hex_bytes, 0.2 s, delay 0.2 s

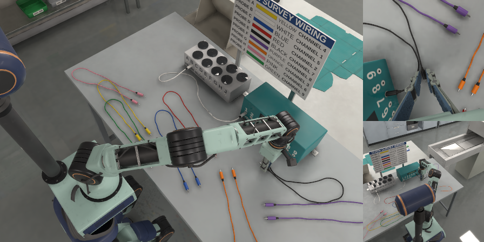R 302 1108 520, 0 100 -1, -73 0 -69, 17. Base. Camera 1134, -2 84 55, 100 2 0

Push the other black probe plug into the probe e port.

804806800800800800FF3800800800
